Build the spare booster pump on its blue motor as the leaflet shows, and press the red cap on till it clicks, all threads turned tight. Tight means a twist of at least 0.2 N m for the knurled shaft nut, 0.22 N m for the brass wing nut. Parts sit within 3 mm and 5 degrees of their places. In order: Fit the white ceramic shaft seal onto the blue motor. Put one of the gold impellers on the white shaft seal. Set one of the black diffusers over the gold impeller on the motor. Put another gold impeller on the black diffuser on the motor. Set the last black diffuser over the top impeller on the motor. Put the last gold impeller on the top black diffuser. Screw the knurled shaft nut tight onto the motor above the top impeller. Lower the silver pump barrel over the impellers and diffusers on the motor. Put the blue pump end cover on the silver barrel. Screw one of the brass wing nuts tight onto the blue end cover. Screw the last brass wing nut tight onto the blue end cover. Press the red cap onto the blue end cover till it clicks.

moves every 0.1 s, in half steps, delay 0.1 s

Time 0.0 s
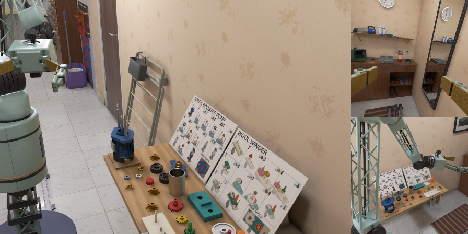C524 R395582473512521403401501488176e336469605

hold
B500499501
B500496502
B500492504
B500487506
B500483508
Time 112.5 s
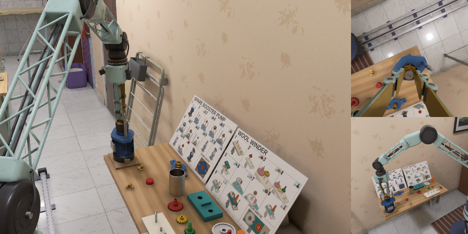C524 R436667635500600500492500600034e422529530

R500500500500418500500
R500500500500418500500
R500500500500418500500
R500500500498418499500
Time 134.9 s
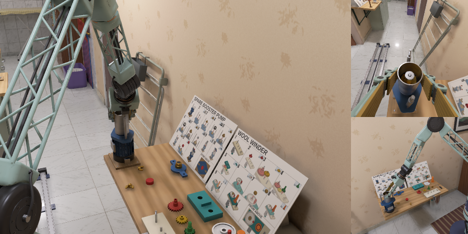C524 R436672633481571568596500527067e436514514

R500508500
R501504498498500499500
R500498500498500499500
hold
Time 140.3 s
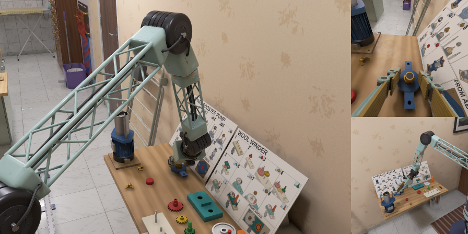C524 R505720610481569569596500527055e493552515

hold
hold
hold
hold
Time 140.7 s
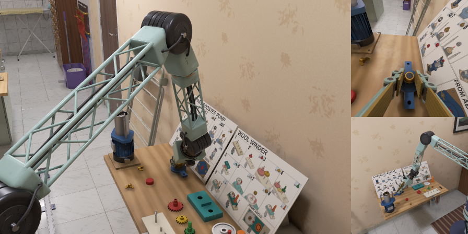C524 R505720610481569569596500527033e494552515

hold
R500476500
R497450501
R490418502
R482400505
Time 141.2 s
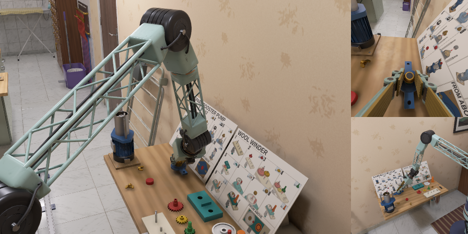C524 R504711610481569570596500527033e490544512

R469392510
R460392514
R449400518
R441404521
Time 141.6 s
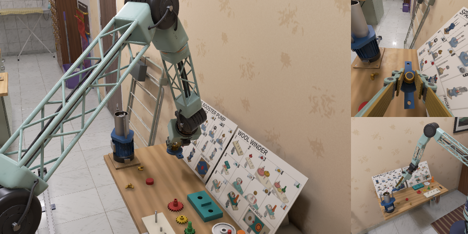C524 R497691612481570569596500527033e478526506

R432412525
R424418526
R418424527
R415428530
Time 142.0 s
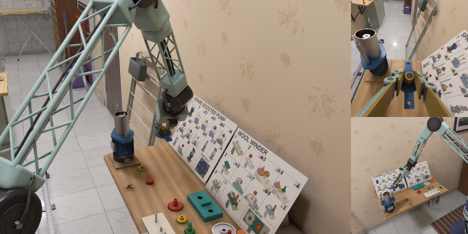C524 R482673617481570569596500527033e463514503

R415430530
R415430530
R416432528
R413434529
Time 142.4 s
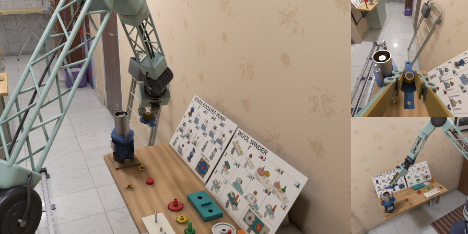C524 R464658624481570569596500527033e448504499

R410436530
R410444530
R417464529
R428486525
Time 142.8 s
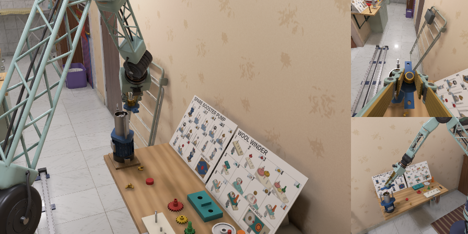C524 R443645631482570569596499527033e435499497

R454510518
R479524508
R495520502
hold
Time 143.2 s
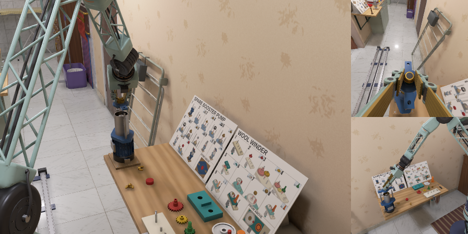C524 R436649633481570569596500527033e432501501

R502498496
hold
hold
R500502500
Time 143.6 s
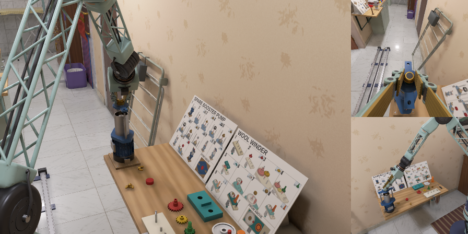C524 R436649633481569569596500527033e433501501

R498508499
R498510499
R500510500
R501510498
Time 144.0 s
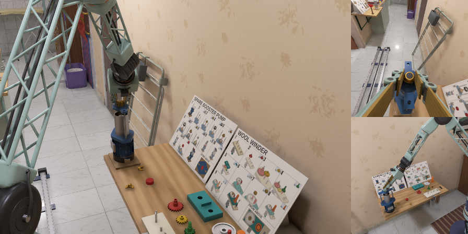C524 R436651633481569569596500527033e433502502

R501510498
R501508498
R500510500
R500512500
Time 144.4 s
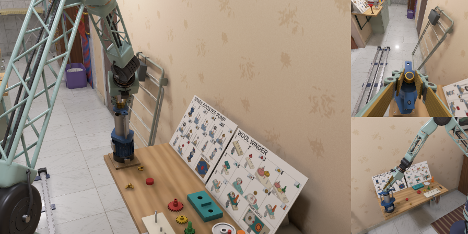C524 R436654633481569569596500527033e433503503

R498510499
R499508497
R501508498
R500510500
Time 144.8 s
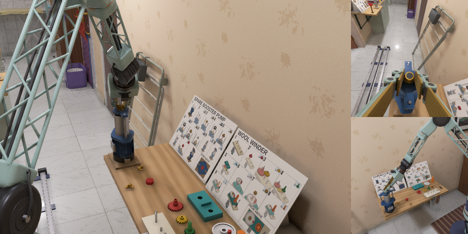C524 R436656633481569569596500527033e434504505

R500510500
R500508500
R501508498
R501506498
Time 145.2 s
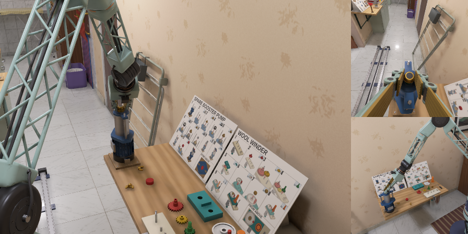C524 R436658633481569569596500527033e434506506

hold
hold
R500498500500500500500
hold
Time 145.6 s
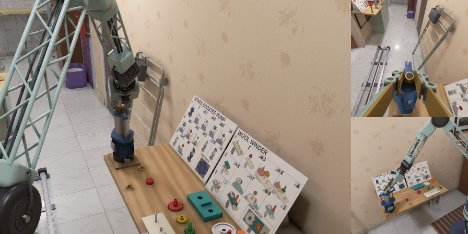C524 R436658633480569569596500527033e434506506

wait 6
R500500500500500500522
hold
hold
hold
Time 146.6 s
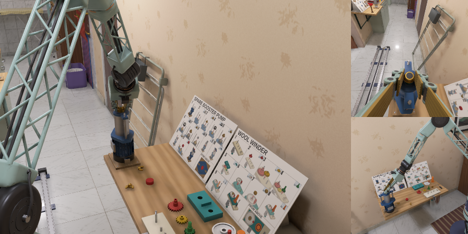C524 R436658633480569570596500527036e434506506

hold
hold
hold
hold
R505496480
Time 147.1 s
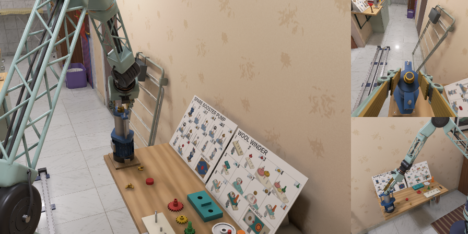C524 R436658633480569569596500527055e434506506

R511490459
R518482433498502499500
R523484416496502500500
R524494403492502498500
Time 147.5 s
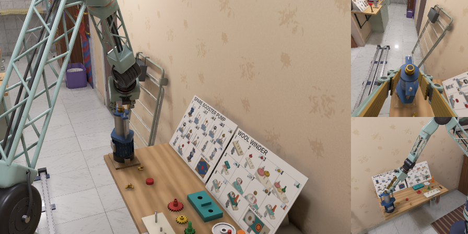C524 R440656620482570569597499526055e435499498

R526510399489504499500
R523532405486508498500
R521550410482508496500
R516566421478510496500
